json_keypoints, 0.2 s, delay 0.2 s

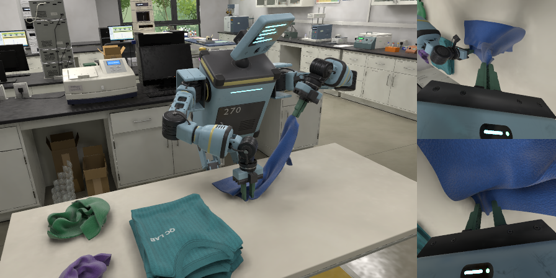R 554 -196 816, 1 1 -100, -6 100 1, 24. L 466 73 1091, -1 -50 -87, 0 87 -50, 3. Base. Camera 1553 -741 1516, -87 33 -37, 37 93 -3
{"right": {"points": [552.1, -196.7, 935.5, 555.0, -217.6, 815.3, 552.2, -173.6, 815.7]}, "left": {"points": [467.5, 133.0, 1194.9, 465.9, 83.1, 1085.1, 466.0, 63.0, 1096.8]}, "base": [0.0, 0.0, 0.000]}

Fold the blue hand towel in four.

{"right": {"points": [552.5, -197.5, 931.5, 554.0, -212.4, 811.4, 551.9, -180.2, 811.7]}, "left": {"points": [468.0, 133.1, 1194.8, 466.4, 82.4, 1085.5, 466.5, 63.4, 1096.5]}, "base": [0.1, 0.2, 0.000]}
